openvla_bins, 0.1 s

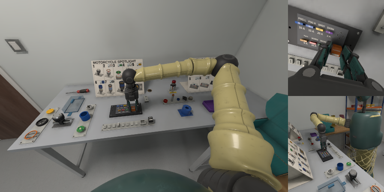R -77 74 670, 0 78 63, 99 -9 11, 36. Base. Head -20 39. Camera 534, 0 -78 -63

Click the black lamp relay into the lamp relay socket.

128 122 122 128 128 128 83 128 128 128 128 128
